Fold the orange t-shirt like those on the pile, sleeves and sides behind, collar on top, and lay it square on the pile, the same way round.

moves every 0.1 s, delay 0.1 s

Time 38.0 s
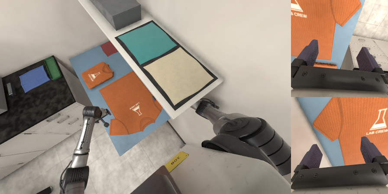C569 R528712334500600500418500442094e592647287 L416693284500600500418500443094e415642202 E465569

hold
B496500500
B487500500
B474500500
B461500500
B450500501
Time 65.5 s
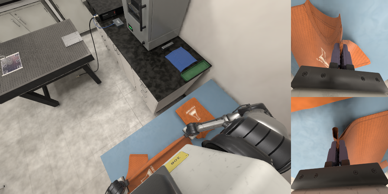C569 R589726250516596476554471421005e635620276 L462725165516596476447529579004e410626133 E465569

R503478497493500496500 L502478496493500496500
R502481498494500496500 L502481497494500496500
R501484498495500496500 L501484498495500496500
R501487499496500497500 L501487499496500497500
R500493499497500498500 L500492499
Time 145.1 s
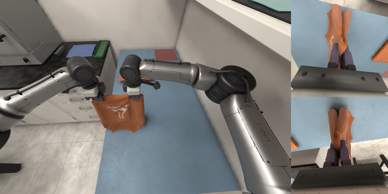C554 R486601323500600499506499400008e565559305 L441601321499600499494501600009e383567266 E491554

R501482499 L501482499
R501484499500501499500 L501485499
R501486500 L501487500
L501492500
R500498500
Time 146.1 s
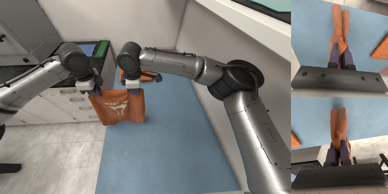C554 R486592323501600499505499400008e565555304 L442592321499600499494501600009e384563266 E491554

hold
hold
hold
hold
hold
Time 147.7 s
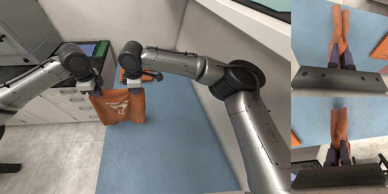C554 R487592324500600499510499400008e566555304 L443592320500600500491500600009e384563267 E491554

R508497506500493500500 L509497494500493500500
R508497506500492500500 L510497494500493500500
R509497507499492500500 L511496494499492500500
R509496507499491499500 L513496494499491500500
R510496508499490499500 L514496493499490500500
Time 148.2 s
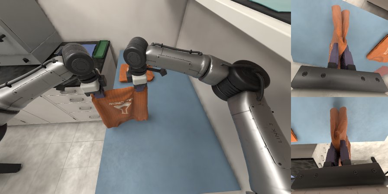C554 R492590327500600498523498403008e569555304 L448590317500600499477501597009e386562268 E491554

R510496508500490500500 L515496493499490499500
R511496508500490500500 L516496492499489499500
R511496508499489500500e507496499 L517496492499489499500e508493504
R511496508499488500500 L519496492499488500500
R512496509499488499500 L520496492499488500500
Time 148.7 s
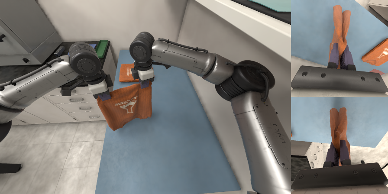C554 R497588331501600497541497409008e572554303 L457588313502600498459503591009e390560271 E491554

R512496509499488499500 L521496492499488499500
R512496508499487500500 L521496492499488499500
R512496508499487500500 L522496493499487499500
R512497508499487499500 L524497493499487499500
R512498509499487499500 L525498492498487499500
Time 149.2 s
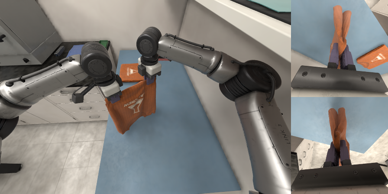C554 R504586336502600496561495421008e575555303 L468586309503600497440505580009e396558275 E491554

R512498508499487499500 L526498492498487499500
R512499508500487499500 L527498493499486499500
R511499507500487499500 L527499494499486499500
R512500507499487499500e504491498 L527499494499487498500
R512499507499487498500e504488497 L528499495499487498500
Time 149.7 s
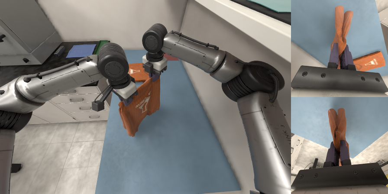C554 R510586340505600495578493437008e578554302 L482586305506600495422507563009e405556279 E491554

R512498507499487498500e504491497 L529499495499487499500
R511499506499487499500e505497498 L529500495499487499500
R511500505499487499500 L528499496499487498500
R511500505500487499500 L528499497500487498500e521493506
R511500504500487498500 L529500497500487498500e520493505
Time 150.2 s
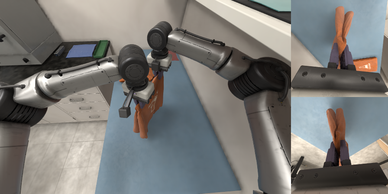C554 R516585343509599495590490458008e580552302 L497585302510599495410511543008e416553283 E491554

R511499504499488498500e505494497 L529500497500488498500
R511499503499489498500e505489496 L528499498499489498500
R511499503500489499500e506491497 L527499498499489498500
R511499503500489499500 L526499499500489498500
R510500503499489499500 L526500499500489499500
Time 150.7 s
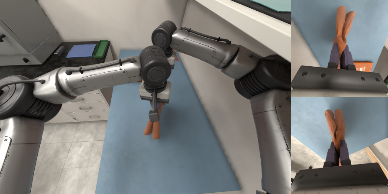C554 R522585345512599497597487478008e583549300 L512585301513599497404514523008e428551285 E491554

R509500502500490498500 L525500499500490499500
R509500502500491498500 L524500499500490498500
R509500501500491499500 L522499500500491498500
R508500501500492499500 L520499501500492499500
R508500501500492499500 L519500501500493499500
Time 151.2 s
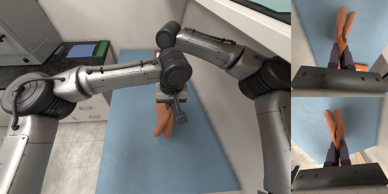C554 R527585346515599499599485495008e586549299 L524585301516599499401516506008e438550286 E491554

R507499501500493499500 L517500500500493499500
R506499500500494499500 L515500500500494499500
R505500500500495499500 L513500500500495499500
R503500500 L507500501
L502499500500498499500
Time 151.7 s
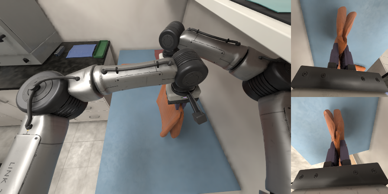C554 R530585346517599501598483505008e588549299 L532585301517599501402517496008e444550286 E491554

hold
L500500500
hold
hold
hold
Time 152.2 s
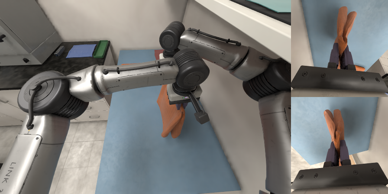C554 R530585346517599501598483505008e588549299 L532585301518598501402518495008e444550286 E491554

hold
hold
hold
hold
hold
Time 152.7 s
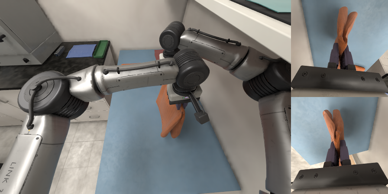C554 R530585346517599501598483505008e588549299 L532585301518598501402518495008e444550286 E491554

hold
hold
hold
hold
hold
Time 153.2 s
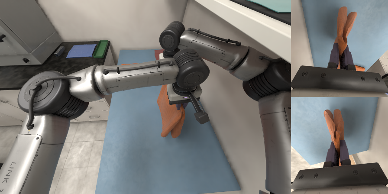C554 R530585346517599501598483505008e588549299 L532585301518598501402518495008e444550286 E491554

hold
hold
hold
hold
hold
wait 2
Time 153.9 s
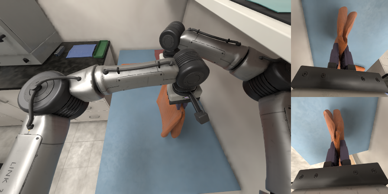C554 R530585346517599501598483505008e588549299 L532585301518598501402518495008e444550286 E491554

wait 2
B502499500
B508499500
B517499500
B526498500
B533497500
B540496500
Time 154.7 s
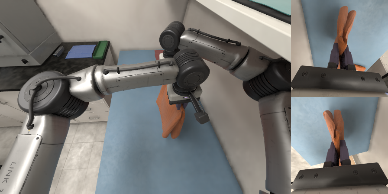C554 R530585346517599501598483505008e588549301 L532585301518598501402518495008e444550288 E491554

B546496500
B553495499
B558495499
B563495499
B567494500
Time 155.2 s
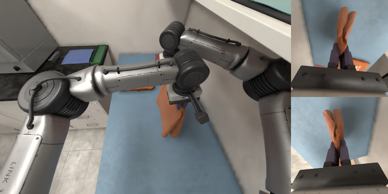C554 R530585346517599501598483505008e588549302 L532585301518598501402518495008e444550290 E491554

B570493500
B572494500
B573494499
B573493499
B573493499
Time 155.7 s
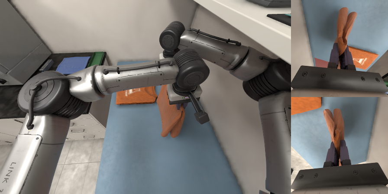C554 R530585346517599501598483505008e588549303 L532585301518598501402518495008e444550290 E491554

B572494500
B569495500
B566495500
B561494499
B557495499
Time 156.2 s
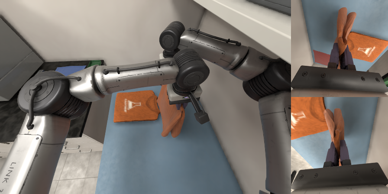C554 R530585346517599501598483505008e588549302 L532585301518598501402518495008e444550289 E491554

B551496500
B545496500
B538497500
L501500498500500500500 B531498500
B517498500
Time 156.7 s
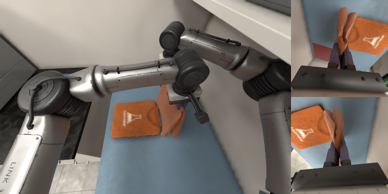C554 R530585346517599501598483505008e588549300 L532585301518598501402518495008e444550288 E491554

L500500499
hold
hold
R499499501500499500500
hold
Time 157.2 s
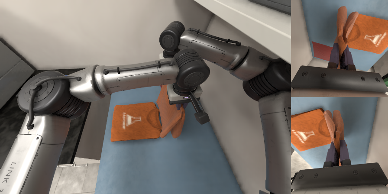C554 R530585346517599501598483505008e588549299 L532585301518598501402518495008e444550286 E491554

hold
hold
R500500500
hold
hold
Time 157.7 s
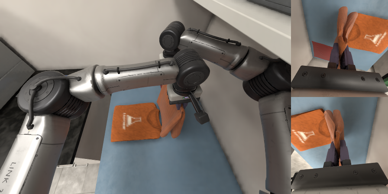C554 R530585346517599501598483506008e588549299 L532585301518598501402518495008e444550286 E491554

hold
hold
hold
hold
hold
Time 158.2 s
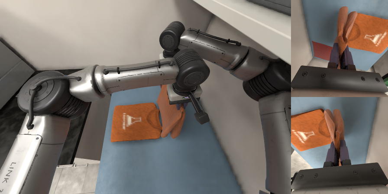C554 R530585346517599501598483506008e588549299 L532585301518598501402518495008e444550286 E491554

hold
hold
hold
hold
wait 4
R499505500 L500506501
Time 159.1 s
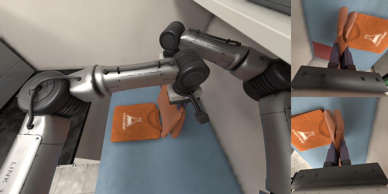C554 R530585346517599501598483506008e588549299 L532585301518598501402518495008e444550286 E491554

R499511501500500499500 L499512502500499500500
R498515501 L498515502500499499500
R497515501500499499500 L497514501
R495513501500499499500 L496514501
R493512500500500499500 L493512500500499499500
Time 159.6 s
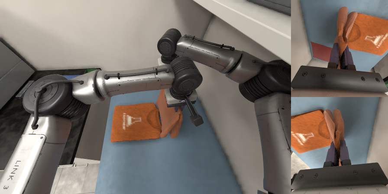C554 R529592346519598501598481506008e587553300 L531592301519598501402519494008e443554287 E491554

R488510500500500499500 L488511500
R482509499500500499500 L482509499
R478508499 L479509498499500499500
R477509498500500499500 L477509499500500498500
R477511498 L477510499
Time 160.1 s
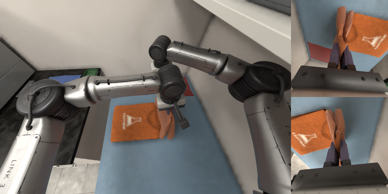C554 R519597346520598501598480506008e579555302 L522597301521598501402521494008e432559287 E491554

R478512498500499499500e480502504 L478512499
R480513499500499499500 L479513499499500499500
R480513499501500498500 L480514499e477508496
R479515499 L479515498500500499500e476507495
R479515498500500499500 L479515498500500499500e479508495
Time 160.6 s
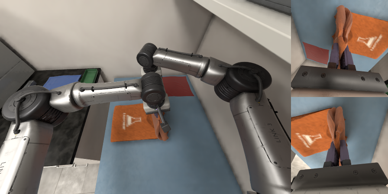C554 R508604345523597502597477506008e569558304 L511604300522597501403522494008e420563285 E491554

R480516498500500499500 L480515499500499498500
R480515499500499498500 L480516499
R480516499 L480516499500500499500
R480516498500500499500 L480516499500500499500
R481516498500500499500 L481516499500500498500
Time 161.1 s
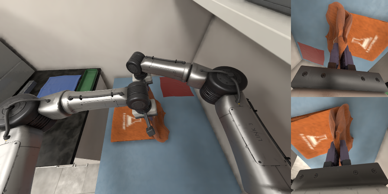C554 R498613344525597501597475506008e558563305 L500613300525597501403525494008e409569282 E491554

R481515499 L481515498
R481515499500500499500 L481515498
R482514499501500498500 L482514499500499499500
R483514499 L483514499
R484513499 L484514499500500499500
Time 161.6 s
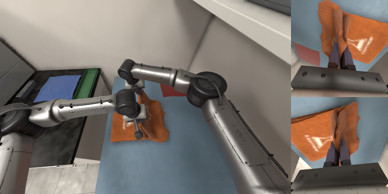C554 R488621344527596502596473506008e547568305 L491621299527596501404527494008e399575277 E491554

R485512499500500499500 L485513499500500499500
R486512499 L486512499500500499500
R487512499 L487511500500500499500
R488511499500499499500 L488510500
R490509499 L490509499500500499500e489501493
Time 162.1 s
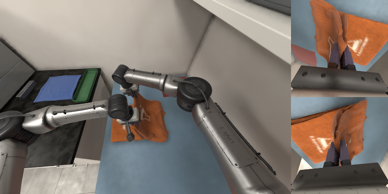C554 R481627343528596502596472506008e538572303 L484627299528596502404528494008e393579273 E491554

R491508499 L491508499e491501494
R495504500 L494504500500499499500
R498501500
L501500500
hold
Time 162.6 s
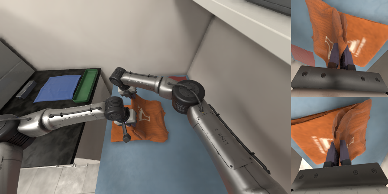C554 R478629343529596502596471506008e535573302 L481629298529596502405529494008e390579271 E491554

hold
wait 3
R501500501
R502500501500501499500 L501500501500501500500 B500500502
R504500501 L503500501 B500500503
R505500500500501500500 L504500501 B500500505
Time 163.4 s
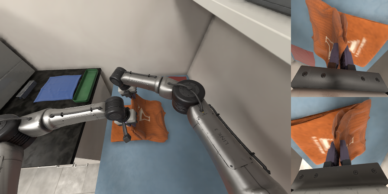C554 R479629343529596502595471505008e536573303 L482629299529596501404529495008e391579272 E491554

R508500501500501500500e508496502 L505500501500501500500 B500500507
R509500502500501500500 L507500501500502500500 B500500509
R511499502500502500500 L507499501500502500500 B500500510
R512500501500502500500 L508499502500502500500 B500500511
R514500502500503500500 L510500502500502499500 B500500513
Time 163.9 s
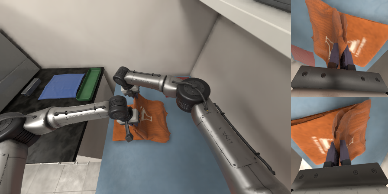C554 R484629344529596501596471502008e541572304 L485629299529596501404529498008e394579274 E491554

R515500502499503500500 L511500502500502499500 B500500514
R517500502499503500500 L512500502500503500500 B500500516
R518500502500503500500 L513500502500504500500 B500500517
R520500502500504500500 L514500502500504500500 B500500518
R521500501500504500500 L514500501500503500500 B500500519
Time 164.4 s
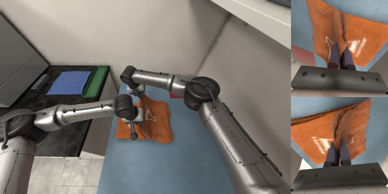C554 R493629345529596499596471497008e550572305 L492629300529596499404529504008e400580277 E491554

R522500501500504499500e520496502 L515500502500503500500 B500500521
R523500501500504499500e520495501 L516500501500504500500 B500500522
R523499501500504500500 L516499501500505500500 B500500522
R525499500500504500500 L517500501500505500500 B500500523
R526500500499505500500 L518500501500504500500 B500500524
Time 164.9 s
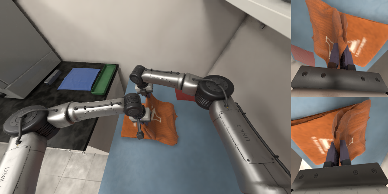C554 R505629345529596497595471489008e561571306 L500629301529596496405529511008e408581281 E491554

R526500499499505500500 L519500500500504500500 B500500524
R526500499500505500500 L519500500500505499500 B500500525
R527500498500505500500 L519500500500505499500 B500500525
R527500498500505500500 L519500499500505500500e517497506 B500500525
R527500497500505500500e524496496 L519500498500505500500 B500500525
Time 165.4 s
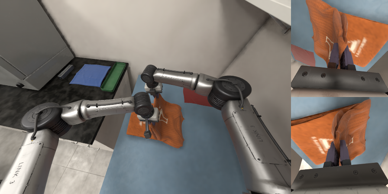C554 R519629344528596494594471480008e574571305 L510629300529596494406529520008e417581284 E491554

R527499497500505500500 L519499498500505500500 B500500526
R526499497500505500500 L519499499500505500500 B500500526
R526500496499505500500 L519500498500505500500 B500500525
R526500495499505500500 L518500498500504500500 B500500525
R526500495500505500500 L518500497500504500500 B500500524
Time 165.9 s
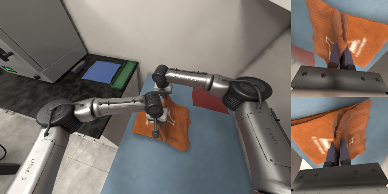C554 R533629342528596491591471471008e587570302 L520629299528596491409529528008e427581287 E491554

R524500494500504499500 L518500497500505500500 B500500524
R524500494500504499500 L517500496500505499500 B500500523
R523500494500504500500 L516500497500504499500 B500500522
R522500494500504500500e519497492 L515500497500504500500 B500500521
R521500494499504500500e516496493 L515500496500504500500 B500500521
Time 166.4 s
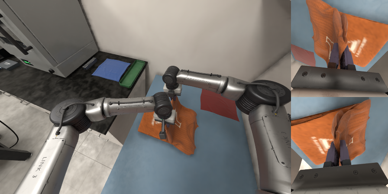C554 R546629339527596489589471464008e598570298 L529629298527596489411529536008e436582288 E491554

R520500495500504500500 L514500496500504500500 B500500520
R518500495500504500500 L513500497500503500500 B500500518
R517499494500503500500 L513500497500503500500 B500500517
R516499495500503500500 L512500496500503500500 B500500516
R514500495500503500500 L510500496500502500500 B500500514
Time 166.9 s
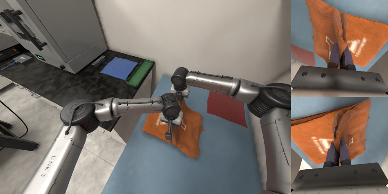C554 R555629336526596488586471458008e606569293 L536629296526596487414529542008e443582288 E491554

R513500495 L508500497500502500500 B500500513
R511500496499502500500 L508500498500502500500 B500500511
R510500497 L507500498500502500500 B500500510
R508500497500502500500 L506499498 B500500508
R506500497 L505500498499501500500 B500500507
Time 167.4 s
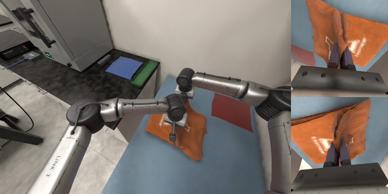C554 R561629334526596486584471455008e611569290 L539629294526596487415529545008e447582288 E491554

R505500498 L504500499 B500500505
R503500499 L502500499500501500500 B500500503
hold
L500500500
hold
hold
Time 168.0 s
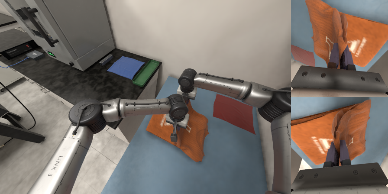C554 R562629333526596486584471455008e613569290 L541629294525596486416529546008e448582288 E491554

hold
R498502501 L497502501
R495505503500500499500 L495505503499499499500
R492508504499500498500 L492508504499499498500
R490509505499500498500 L491509505499500498500
R489511505499500498500 L489511505499500497500
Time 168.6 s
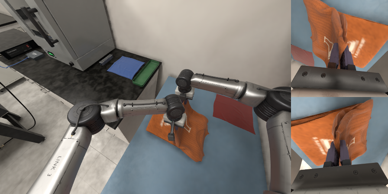C554 R559632335527595485584469455008e609571292 L538632295527595485416531546008e445585288 E491554

R488512506499500497500 L488513506498500497500
R486513507498500497500 L486514507498500497500
R485514508498500497500 L486514508498499497500
R485516508498500496500 L485515508498499496500
R484516508498500496500 L484516508498500496500
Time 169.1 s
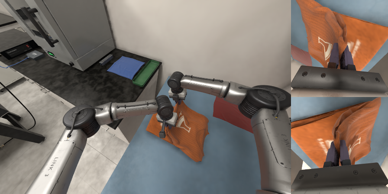C554 R552639339533593482581463455008e598575297 L531639299533593482418537544008e437591286 E491554

R483516508498499496500 L483517508498500496500
R483517509498499495500 L483517509498500495500
R483517509498500495500 L483517509497500495500
R482517509497500495500 L483517509497499495500
R483516509497500495500 L484516509498499495500
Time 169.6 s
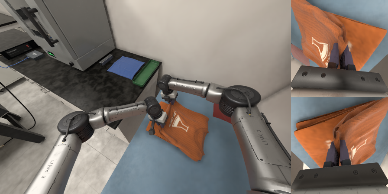C554 R543648343540589478578454458008e583581302 L522648304540589478422546542008e428600283 E491554

R484516508498500495500 L484516509498500495500
R484515508498500495500 L484515508497500495500
R485515508498499495500 L485515508497500495500e489509494
R486514507498499496500 L486514508498500495500e490508494
R487512507498500496500 L487513507498500496500
